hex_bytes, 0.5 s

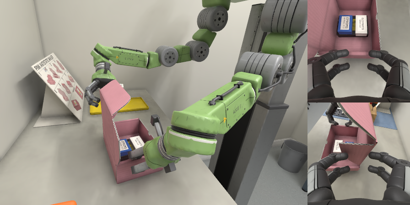R -162 258 561, 23 64 -74, -90 -15 -41, 43, tips 18 -30 130, 18 29 131, -18 30 130, -18 -29 130. L 10 347 384, -27 78 57, 91 1 41, 42, tips 18 29 130, 18 -29 131, -18 -29 131, -18 29 131. Base. Camera 410, 3 39 92, 100 -7 0

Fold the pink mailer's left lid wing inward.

6716D370B8866FF883A818008008008008008008008008008008008007A76D850680B805807AA18008008008007EA7EF800800800800800800800800800
